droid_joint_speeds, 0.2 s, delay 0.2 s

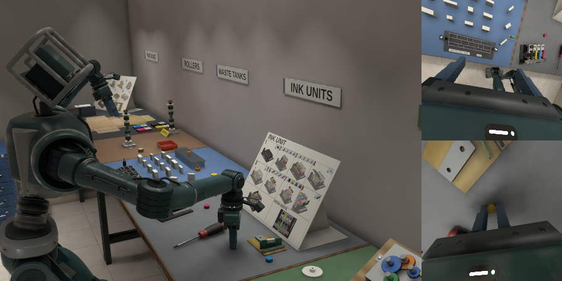R joints 71 56 -81 83 -99 83 57, 504 -355 15, 0 1 -100, -50 -86 -1, 20. L joints -1 85 47 121 109 -111 35, 316 387 319, 33 -16 -93, -2 -99 16, 110. Torso joints 368. Base. Camera -49 -1510 703, 38 89 -27, 92 -40 -4

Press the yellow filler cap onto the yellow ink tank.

[0.35, 0.04, -0.02, 0.20, 0.16, 0.30, 0.19, 0.91, -0.01, -0.02, 0.00, 0.01, -0.01, 0.00, 0.00, 0.00, 0.006, 0.000, 0.000, 0.00]
